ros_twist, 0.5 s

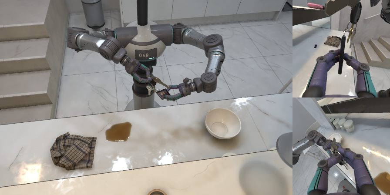R 435 -35 290, 49 72 -49, 65 -68 -35, 0, tips 0 1 93, 8 -2 94, -8 1 95. L 442 29 202, 7 -98 -20, -100 -8 5, 1, tips 0 8 95, 8 -4 97, -8 -4 96. Camera 968 -121 863, -62 9 -78, 14 99 0

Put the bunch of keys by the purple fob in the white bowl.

right_twist: {linear: {x: 0.001, y: -0.015, z: -0.036}, angular: {x: -0.02, y: 0.11, z: -0.12}}
right_gripper: {position: 0.000}
right_thumb: {thumb_x: 0.000, thumb_y: 0.000, thumb_z: 0.000}
right_index: {index_x: 0.000, index_y: 0.000, index_z: 0.000}
right_middle: {middle_x: 0.000, middle_y: 0.000, middle_z: 0.000}
left_twist: {linear: {x: 0.004, y: 0.045, z: 0.049}, angular: {x: 0.71, y: 0.07, z: 0.13}}
left_gripper: {position: 0.000}
left_thumb: {thumb_x: 0.000, thumb_y: 0.000, thumb_z: 0.000}
left_index: {index_x: 0.000, index_y: 0.000, index_z: 0.000}
left_middle: {middle_x: 0.000, middle_y: 0.000, middle_z: 0.000}
